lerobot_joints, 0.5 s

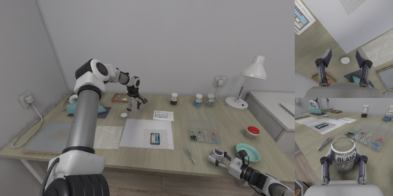R joints 85 -20 40 95 -63 46, 656 182 35, 4 97 -24, 100 -4 0, 55. L joints 132 55 68 -41 -57 78, 502 681 102, 0 1 -100, -99 -16 0, 70. Torso joints 589. Camera 112 73 672, 53 65 -55, 77 -64 0
{"right_j1.pos": 85.1, "right_j2.pos": -20.0, "right_j3.pos": 40.3, "right_j4.pos": 94.6, "right_j5.pos": -63.3, "right_j6.pos": 46.4, "right_grip.pos": 57, "left_j1.pos": 132.2, "left_j2.pos": 55.1, "left_j3.pos": 67.7, "left_j4.pos": -41.3, "left_j5.pos": -57.0, "left_j6.pos": 77.6, "left_grip.pos": 73, "t1.pos": 589.4}

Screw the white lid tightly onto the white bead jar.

{"right_j1.pos": 85.0, "right_j2.pos": -20.0, "right_j3.pos": 40.3, "right_j4.pos": 94.6, "right_j5.pos": -63.4, "right_j6.pos": 46.5, "right_grip.pos": 50, "left_j1.pos": 108.6, "left_j2.pos": 55.8, "left_j3.pos": 37.7, "left_j4.pos": -17.4, "left_j5.pos": -63.9, "left_j6.pos": 68.3, "left_grip.pos": 73, "t1.pos": 589.4}
